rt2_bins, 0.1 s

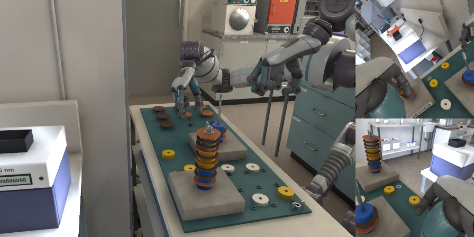R 674 -377 114, -5 42 -91, 99 13 1, 42, tips 21 15 153, 21 101 155, 9 54 93. L 675 -61 262, 0 0 -100, -85 53 0, 28, tips 25 -25 133, 25 -92 135, 8 -55 93. Camera 1363 349 506, -60 -70 -39, -77 64 3

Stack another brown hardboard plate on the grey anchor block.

0 129 109 126 128 128 128 162 128 128 128 128 128 128 128 128 128 128 128 128 128 128 128 194 128 128 128 128 128 128 128 128 128
